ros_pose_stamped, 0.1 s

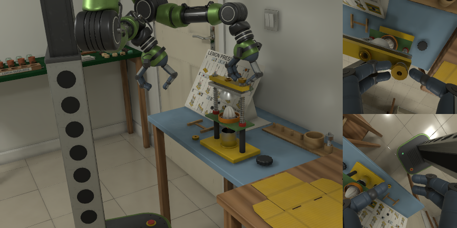R 181 -161 280, 0 0 -100, -91 43 0, 42, tips 0 -30 130, 12 29 131, -12 29 131. L 467 -235 289, -7 13 -99, 48 -87 -15, 32, tips 0 25 130, 12 -23 131, -12 -24 131. Base. Camera -57 -1525 732, 19 91 -37, 97 -23 -7
right_pose: {position: {x: 0.1813, y: -0.1612, z: 0.2803}, orientation: {x: 0.536, y: -0.844, z: 0.000, w: 0.000}}
right_gripper: {position: 0.0418}
right_thumb: {thumb_x: 0.0000, thumb_y: -0.0299, thumb_z: 0.1298}
right_index: {index_x: 0.0115, index_y: 0.0289, index_z: 0.1310}
right_middle: {middle_x: -0.0115, middle_y: 0.0290, middle_z: 0.1309}
left_pose: {position: {x: 0.4671, y: -0.2353, z: 0.2886}, orientation: {x: -0.966, y: -0.249, z: 0.019, w: 0.072}}
left_gripper: {position: 0.0315}
left_thumb: {thumb_x: 0.0000, thumb_y: 0.0252, thumb_z: 0.1298}
left_index: {index_x: 0.0115, index_y: -0.0233, index_z: 0.1306}
left_middle: {middle_x: -0.0115, middle_y: -0.0236, middle_z: 0.1310}
base: {forward: 0.0000, left: 0.0000, turn_left: 0.000}

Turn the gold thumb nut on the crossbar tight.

right_pose: {position: {x: 0.1814, y: -0.1613, z: 0.2803}, orientation: {x: 0.536, y: -0.844, z: 0.001, w: 0.000}}
right_thumb: {thumb_x: 0.0000, thumb_y: -0.0300, thumb_z: 0.1297}
right_index: {index_x: 0.0115, index_y: 0.0290, index_z: 0.1309}
right_middle: {middle_x: -0.0115, middle_y: 0.0291, middle_z: 0.1308}
left_pose: {position: {x: 0.4669, y: -0.2344, z: 0.2887}, orientation: {x: -0.967, y: -0.245, z: 0.019, w: 0.073}}
left_gripper: {position: 0.0253}
left_thumb: {thumb_x: 0.0000, thumb_y: 0.0202, thumb_z: 0.1298}
left_index: {index_x: 0.0115, index_y: -0.0183, index_z: 0.1306}
left_middle: {middle_x: -0.0115, middle_y: -0.0176, middle_z: 0.1310}
